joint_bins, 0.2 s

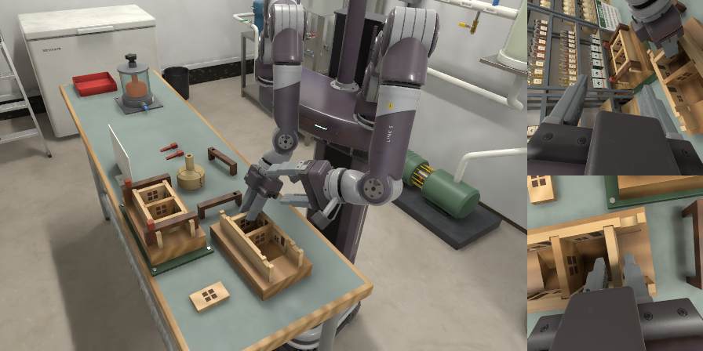R joints -46 31 49 83 93 -24 -38, 415 51 90, 47 -10 -88, -21 -98 0, 26. L joints 29 45 6 106 -115 -76 -59, 446 183 270, 18 -91 -38, -21 34 -92, 72. Torso joints 832. Base. Camera 982 615 782, -60 -55 -58, -69 72 3

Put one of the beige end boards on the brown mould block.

128 127 128 129 128 128 128 70 123 125 128 133 136 147 162 194 128 128 128 128
